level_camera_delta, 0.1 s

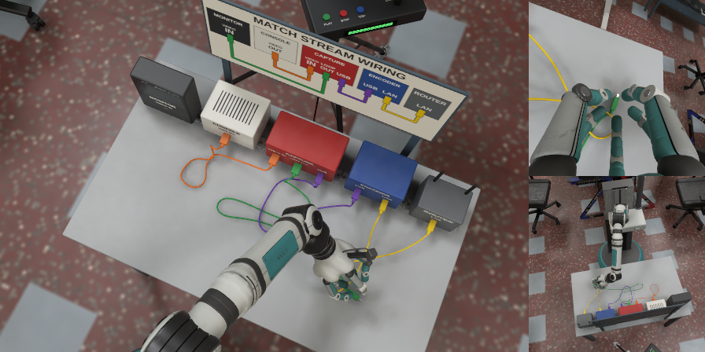R 206 1321 150, 52 75 -41, -81 30 -50, 36, tips 0 -26 147, 24 -8 147, 15 21 147, -15 21 146, -25 -8 147. Base. Camera 1403, 0 95 30, 100 0 0

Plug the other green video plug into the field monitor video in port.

R503520493489491503501t500500500i500500500m499500500r500500500l500500500 B500500500
